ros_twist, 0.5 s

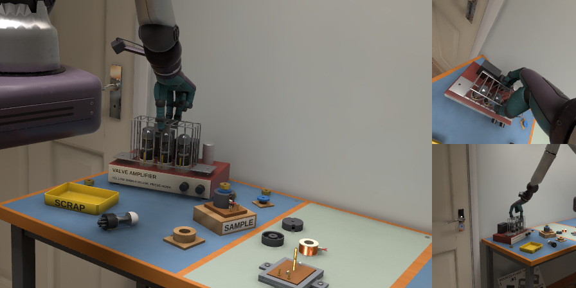R 578 208 156, -1 1 -100, 92 39 -1, 47, tips 15 14 124, 24 76 125, 6 76 125, -10 42 56, -22 41 52. Camera -397 -735 473, 75 61 -26, 64 -76 7

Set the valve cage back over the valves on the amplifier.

twist: {linear: {x: 0.001, y: 0.000, z: -0.015}, angular: {x: 0.00, y: 0.00, z: 0.01}}
gripper: {position: 0.032}
thumb: {thumb_x: -0.002, thumb_y: 0.000, thumb_z: 0.000}
index: {index_x: 0.000, index_y: 0.000, index_z: 0.000}
middle: {middle_x: 0.000, middle_y: 0.000, middle_z: 0.000}
ring: {ring_x: -0.002, ring_y: 0.002, ring_z: 0.001}
little: {little_x: -0.001, little_y: 0.002, little_z: -0.002}
